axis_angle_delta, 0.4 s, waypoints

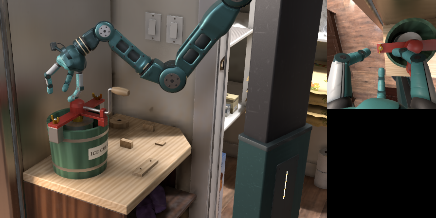R 443 406 331, 23 25 -94, -25 -92 -30, 61, tips 0 -38 152, 33 19 153, -34 20 152. Base. Camera -929 1229 941, 67 -63 -39, -67 -74 2

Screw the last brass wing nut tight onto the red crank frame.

position: -1.6 -1.8 2.4; rotation: 0.62 -0.73 0.29 8.1; gripper: 6.1; thumb: 0.0 0.0 0.0; index: 0.0 0.0 0.0; middle: 0.0 -0.1 0.0
base: 0.0 0.0 0.0
